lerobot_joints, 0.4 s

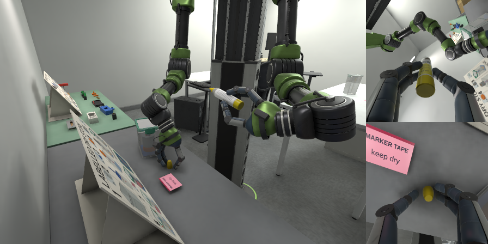R joints -15 7 75 39 -73 95, 488 -48 18, 3 -3 -100, 0 -100 3, 31, tips 0 -24 145, 12 24 146, -12 24 147. L joints 21 15 75 -109 106 42, 484 162 305, -37 -90 21, 54 -40 -74, 16, tips 0 16 144, 12 -17 146, -12 -16 146. Torso joints 759. Base. Camera 989 316 457, -79 -48 -39, -51 86 -1
{"right_j1.pos": -15.1, "right_j2.pos": 6.7, "right_j3.pos": 74.8, "right_j4.pos": 38.6, "right_j5.pos": -72.7, "right_j6.pos": 95.2, "right_grip.pos": 25, "right_thumb_x.pos": 0.0, "right_thumb_y.pos": -24.4, "right_thumb_z.pos": 145.4, "right_index_x.pos": 11.5, "right_index_y.pos": 23.5, "right_index_z.pos": 146.3, "right_middle_x.pos": -11.5, "right_middle_y.pos": 24.1, "right_middle_z.pos": 146.7, "left_j1.pos": 20.9, "left_j2.pos": 15.1, "left_j3.pos": 75.0, "left_j4.pos": -109.1, "left_j5.pos": 106.1, "left_j6.pos": 42.5, "left_grip.pos": 12, "left_thumb_x.pos": 0.0, "left_thumb_y.pos": 16.3, "left_thumb_z.pos": 143.9, "left_index_x.pos": 11.5, "left_index_y.pos": -17.1, "left_index_z.pos": 145.6, "left_middle_x.pos": -11.5, "left_middle_y.pos": -15.5, "left_middle_z.pos": 145.5, "t1.pos": 758.6, "forward.pos": 0.0, "left.pos": 0.0, "turn_left.pos": 0.0}

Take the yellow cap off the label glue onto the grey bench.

{"right_j1.pos": -15.1, "right_j2.pos": 6.6, "right_j3.pos": 74.8, "right_j4.pos": 38.6, "right_j5.pos": -72.7, "right_j6.pos": 95.2, "right_grip.pos": 25, "right_thumb_x.pos": 0.0, "right_thumb_y.pos": -25.1, "right_thumb_z.pos": 145.3, "right_index_x.pos": 11.5, "right_index_y.pos": 24.5, "right_index_z.pos": 146.2, "right_middle_x.pos": -11.5, "right_middle_y.pos": 24.3, "right_middle_z.pos": 146.8, "left_j1.pos": 19.1, "left_j2.pos": 11.9, "left_j3.pos": 77.6, "left_j4.pos": -104.4, "left_j5.pos": 100.0, "left_j6.pos": 29.4, "left_grip.pos": 1, "left_thumb_x.pos": 0.0, "left_thumb_y.pos": -1.0, "left_thumb_z.pos": 136.7, "left_index_x.pos": 11.5, "left_index_y.pos": 1.5, "left_index_z.pos": 137.0, "left_middle_x.pos": -11.5, "left_middle_y.pos": -1.0, "left_middle_z.pos": 139.8, "t1.pos": 758.6, "forward.pos": -0.1, "left.pos": 0.1, "turn_left.pos": 0.0}
